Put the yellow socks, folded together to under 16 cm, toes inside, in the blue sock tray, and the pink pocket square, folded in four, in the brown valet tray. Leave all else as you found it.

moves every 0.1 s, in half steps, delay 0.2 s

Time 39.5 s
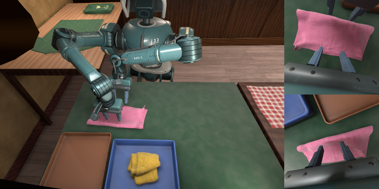C547 R460649354501600506401500517049e411578407 L464650380494594467402500518050e536576376

R497520505500502500500 L499520504
R495542509 L497540508
R493554509500502500500e495514495 L497552508500502498500
R495552507 L499550506
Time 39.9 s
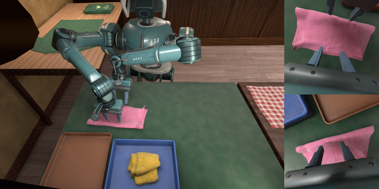C547 R459652354501600505402500518049e410579407 L464653381494594467402500518050e536577376

R497542507 L499542506
R498532502 L500530502
R500516500 L500516500
L500508500500500500500
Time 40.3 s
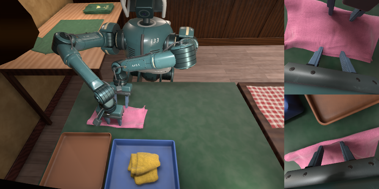C547 R458662356501600505402500519049e409582406 L463662382494594467402501519050e532582375

hold
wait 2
R500506500500500500490 L500506500502500500490e498496502
R500508498500500500490 L500504500502500500490
R500506500502500500490 L500506500500500502490
